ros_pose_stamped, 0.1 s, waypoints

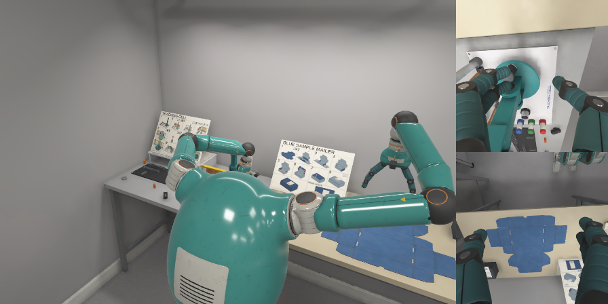R 306 -425 447, -1 1 -100, 0 100 1, 126, tips 0 -75 146, 12 74 147, -12 74 147. L 529 238 145, 7 13 -99, -99 13 -5, 59, tips 0 39 146, 12 -38 146, -12 -38 147. Base. Camera -786 -417 985, 80 45 -40, 50 -87 1
right_pose: {position: {x: 0.3065, y: -0.4254, z: 0.4468}, orientation: {x: 0.001, y: -1.000, z: -0.004, w: 0.004}}
right_gripper: {position: 0.1261}
right_thumb: {thumb_x: 0.0000, thumb_y: -0.0749, thumb_z: 0.1456}
right_index: {index_x: 0.0115, index_y: 0.0737, index_z: 0.1467}
right_middle: {middle_x: -0.0115, middle_y: 0.0737, middle_z: 0.1467}
left_pose: {position: {x: 0.5291, y: 0.2376, z: 0.1446}, orientation: {x: -0.660, y: 0.747, z: 0.029, w: 0.070}}
left_gripper: {position: 0.0593}
left_thumb: {thumb_x: 0.0000, thumb_y: 0.0386, thumb_z: 0.1457}
left_index: {index_x: 0.0115, index_y: -0.0377, index_z: 0.1465}
left_middle: {middle_x: -0.0115, middle_y: -0.0378, middle_z: 0.1469}
base: {forward: 0.0000, left: 0.0000, turn_left: 0.000}

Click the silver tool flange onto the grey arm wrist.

right_pose: {position: {x: 0.3065, y: -0.4257, z: 0.4468}, orientation: {x: 0.000, y: -1.000, z: 0.000, w: -0.002}}
right_index: {index_x: 0.0115, index_y: 0.0736, index_z: 0.1468}
right_middle: {middle_x: -0.0115, middle_y: 0.0736, middle_z: 0.1468}
left_pose: {position: {x: 0.4855, y: 0.2387, z: 0.1445}, orientation: {x: -0.661, y: 0.747, z: 0.028, w: 0.064}}
left_gripper: {position: 0.0598}
left_thumb: {thumb_x: 0.0000, thumb_y: 0.0389, thumb_z: 0.1457}
left_index: {index_x: 0.0115, index_y: -0.0380, index_z: 0.1465}
left_middle: {middle_x: -0.0115, middle_y: -0.0382, middle_z: 0.1469}
base: {forward: 0.0003, left: 0.0000, turn_left: -0.001}
